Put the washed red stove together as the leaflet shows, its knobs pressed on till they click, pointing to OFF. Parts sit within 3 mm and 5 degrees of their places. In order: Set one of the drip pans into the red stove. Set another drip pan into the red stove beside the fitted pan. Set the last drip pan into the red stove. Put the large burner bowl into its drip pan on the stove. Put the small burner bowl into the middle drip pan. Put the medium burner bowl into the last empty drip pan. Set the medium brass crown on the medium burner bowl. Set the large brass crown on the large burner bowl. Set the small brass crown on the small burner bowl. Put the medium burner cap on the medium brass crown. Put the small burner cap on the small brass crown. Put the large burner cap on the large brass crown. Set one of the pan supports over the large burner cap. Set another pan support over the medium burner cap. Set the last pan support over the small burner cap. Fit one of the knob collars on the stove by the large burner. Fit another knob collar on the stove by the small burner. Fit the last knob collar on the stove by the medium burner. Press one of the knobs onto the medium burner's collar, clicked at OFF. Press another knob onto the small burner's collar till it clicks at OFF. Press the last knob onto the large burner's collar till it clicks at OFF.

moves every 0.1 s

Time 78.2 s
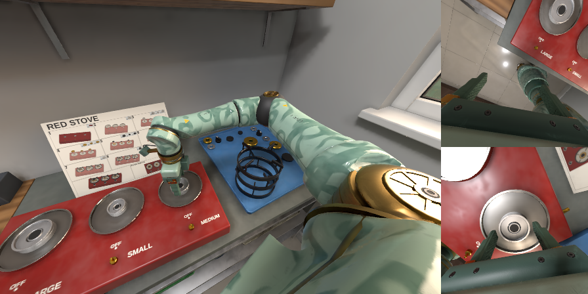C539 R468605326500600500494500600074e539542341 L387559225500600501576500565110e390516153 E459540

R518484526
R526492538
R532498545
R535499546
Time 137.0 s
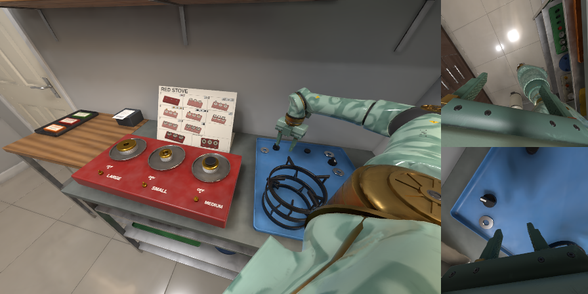C539 R576606375500600500570500429052e611540312 L388559224500600501576500565110e390516152 E459540

R552509517
R554509519
R553509518
R549508517
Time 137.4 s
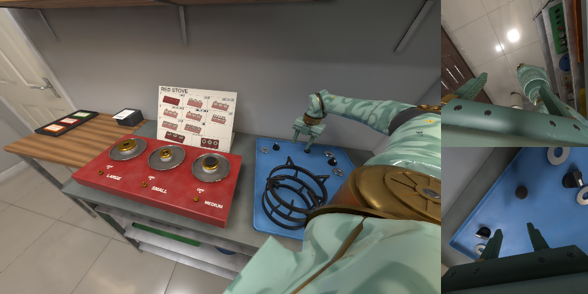C539 R601610384499600500571500430052e610540313 L388559224500600501576500565110e390516152 E459540

R542507515
R530505512
R517502507
R506500503
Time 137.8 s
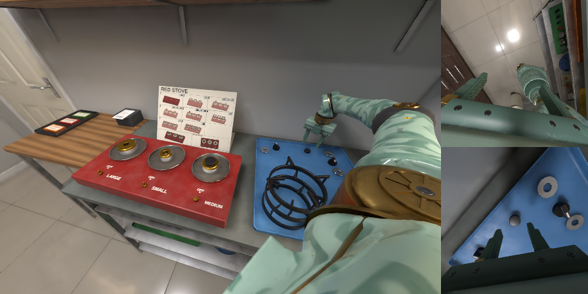C540 R615613388499600500571500430052e606541318 L388559224500600501576500565110e390516152 E459540

hold
R500500500
hold
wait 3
R499500500
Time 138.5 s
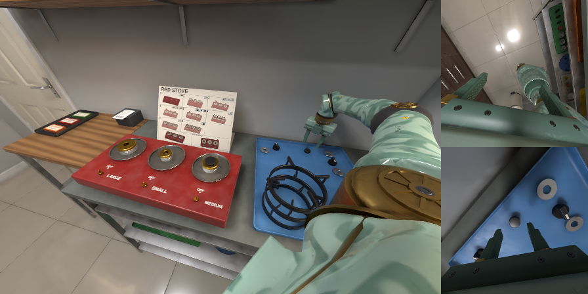C539 R616613389500600500571500430052e605541319 L388559224500600501576500565110e390516152 E459540

hold
hold
hold
R500507499500499500486
R501514499
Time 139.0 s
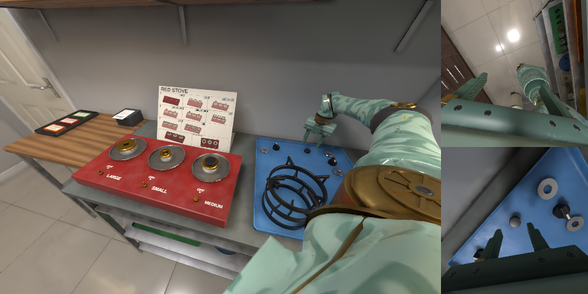C539 R615613389500600500571500430052e605541319 L388559224500600501576500565110e390516152 E459540

R501519500
R500520501
R500516500
R500511500
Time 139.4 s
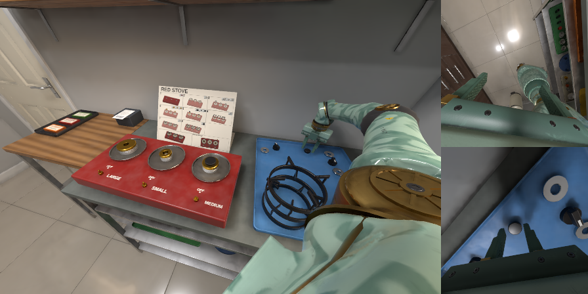C540 R615622389500600500572500430038e602543321 L388559224500600501576500565110e390516152 E459540

R501505500
hold
hold
hold
R500500499500500500462
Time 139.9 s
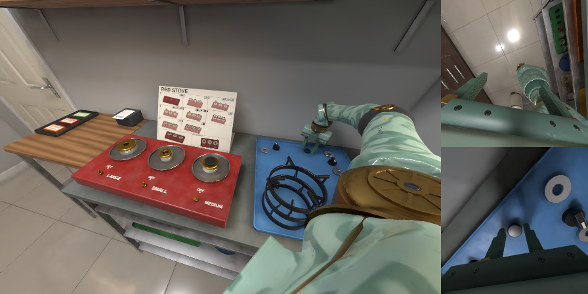C539 R616623389500600500572500430038e602544322 L388559224500600501576500565110e390516152 E459540

hold
hold
R500499500
R500495500
